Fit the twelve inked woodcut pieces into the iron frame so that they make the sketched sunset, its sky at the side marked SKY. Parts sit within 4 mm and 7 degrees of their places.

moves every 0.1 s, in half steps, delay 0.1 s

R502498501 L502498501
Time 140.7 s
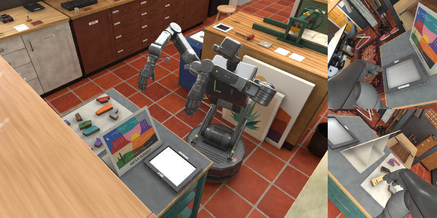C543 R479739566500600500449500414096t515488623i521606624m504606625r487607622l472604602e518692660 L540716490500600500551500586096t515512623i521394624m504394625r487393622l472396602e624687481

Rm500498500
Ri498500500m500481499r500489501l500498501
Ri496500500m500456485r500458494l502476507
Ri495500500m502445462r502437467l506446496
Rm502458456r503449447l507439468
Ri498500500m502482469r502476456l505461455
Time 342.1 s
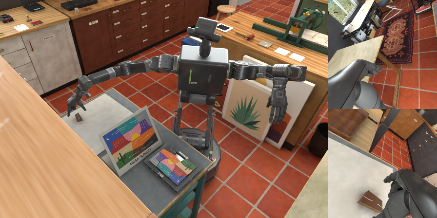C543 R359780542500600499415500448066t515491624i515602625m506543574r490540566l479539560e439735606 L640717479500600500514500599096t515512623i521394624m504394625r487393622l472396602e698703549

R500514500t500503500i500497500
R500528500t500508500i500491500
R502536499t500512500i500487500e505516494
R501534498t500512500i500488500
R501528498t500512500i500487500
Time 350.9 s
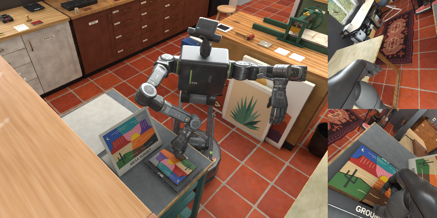C543 R526786462500600500423500436015t515525624i515566625m507545563r490543556l478541551e478701494 L641717479500600500514500599096t515512623i521394624m504394625r487393622l472396602e698702549

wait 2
Rt501507498i501493498
R500500500t500501500i500499500
Rt500499500i500501500
Rt500499500i500502500
Rt500499500i500503500
Rt500498500i500503500
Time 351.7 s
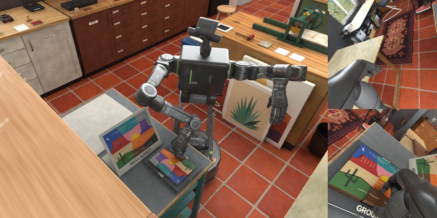C543 R527786462500600500423500436019t515522624i515567625m507545563r490543556l478541551e479701494 L641717479500600500514500599096t515512623i521394624m504394625r487393622l472396602e698702549

Rt500492500i500511500m500499504r500500503l500500502
Rt500487500i500519500m500500506r500499504l500499503
Rt501484500i501526499m499500506r500498507l501498506
Ri501523498m499500506
Ri501511499m500499505r500501504l500500503
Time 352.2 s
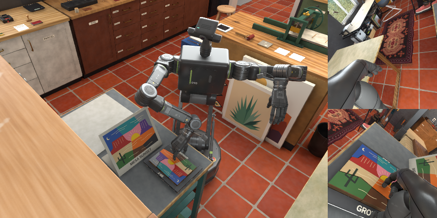C543 R526786462500600500423500436048t515506625i516594624m506544570r490541562l479540556e479701494 L641717479500600500514500599096t515512623i521394624m504394625r487393622l472396602e698702549

Rt500498500i500498501r500500502l500500502
Ri499493502m500500502r500500502l500500502
Ri499493501r500499502
R498488501
R498472501
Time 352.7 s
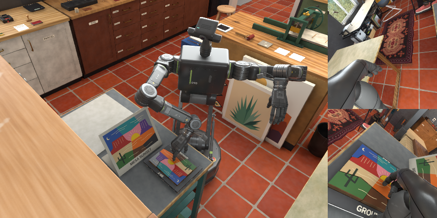C543 R526786462500600500423500436048t515504625i515589625m506544574r490541566l478540559e478701494 L641717479500600500514500599096t515512623i521394624m504394625r487393622l472396602e698702549

R500450506
R503428516
R505410524e488446510
R505406530e493436512
R504416528
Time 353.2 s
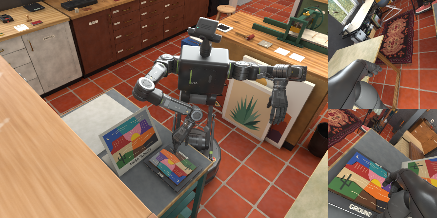C543 R527767466500600500423500436047t515504625i515589625m506544574r490541566l478540559e476689496 L641717479500600500514500599096t515512623i521394624m504394625r487393622l472396602e698702549

R504434522
R502462514
R500482506
hold
hold
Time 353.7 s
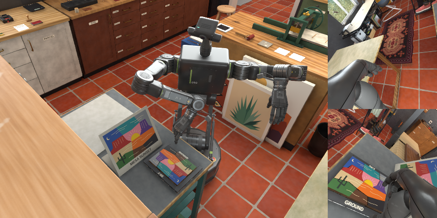C543 R528758469500600500423500436047t515504625i515589625m506544574r490541566l478540559e475684498 L641717479500600500514500599096t515512623i521394624m504394625r487393622l472396602e698702550

hold
hold
hold
hold
hold
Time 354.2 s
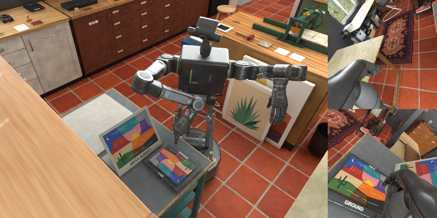C543 R528758469500600500423500436047t515504625i515589625m506544574r490541566l478540559e475684498 L641717479500600500514500599096t515512623i521394624m504394625r487393622l472396602e698702550

hold
hold
hold
hold
hold
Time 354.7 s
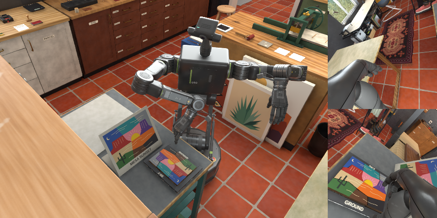C543 R528758469500600500423500436047t515504625i515589625m506544574r490541566l478540559e475684498 L641717479500600500514500599096t515512623i521394624m504394625r487393622l472396602e698702550

done
